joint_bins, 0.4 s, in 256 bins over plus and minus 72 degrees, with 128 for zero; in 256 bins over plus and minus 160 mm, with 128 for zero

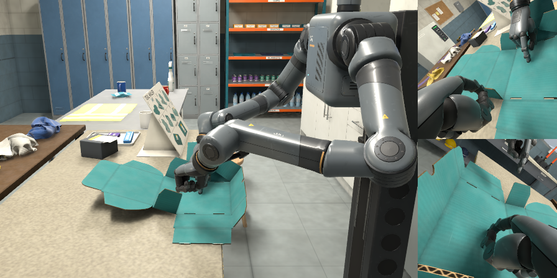R joints 15 41 -46 106 54 -52 -27, 461 -92 793, -1 -2 -100, 35 94 -2, 0, tips 35 77 95, 30 110 121, 6 40 64, -13 37 59. L joints -4 47 -19 120 56 -54 -20, 478 212 880, 6 -7 -100, -66 74 -9, 0, tips 35 -77 94, 29 -110 121, 6 -40 64, -13 -38 59. Torso joints 734. Base. Camera 408 1140 1325, 3 -96 -29, -100 -3 0

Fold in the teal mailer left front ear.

128 128 128 128 128 128 128 0 128 128 128 128 128 128 128 128 128 128 128 128 110 143 142 138 150 123 106 0 128 128 128 128 128 128 128 128 128 128 128 128 128 128 128 128
